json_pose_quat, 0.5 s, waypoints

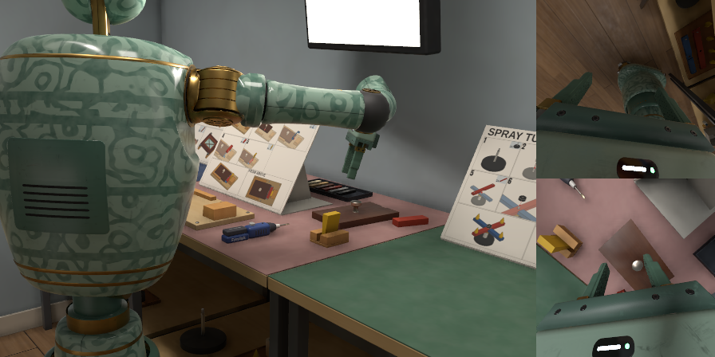R 468 -496 132, -7 26 -96, 98 21 -2, 60. L 328 225 74, 0 0 -100, 0 -100 0, 110. Base. Camera -1139 -512 486, 96 14 -23, 14 -99 1
{"right": {"position": [0.468, -0.496, 0.132], "rotation": [0.111, -0.624, -0.770, -0.079], "gripper": 0.060}, "left": {"position": [0.328, 0.225, 0.074], "rotation": [0.000, -1.000, 0.000, 0.000], "gripper": 0.110}, "base": [0.000, 0.000, 0.000]}

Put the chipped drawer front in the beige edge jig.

{"right": {"position": [0.492, -0.533, 0.100], "rotation": [0.105, -0.642, -0.755, -0.079]}, "left": {"rotation": [0.000, -1.000, 0.000, 0.001]}, "base": [0.000, 0.000, 0.001]}
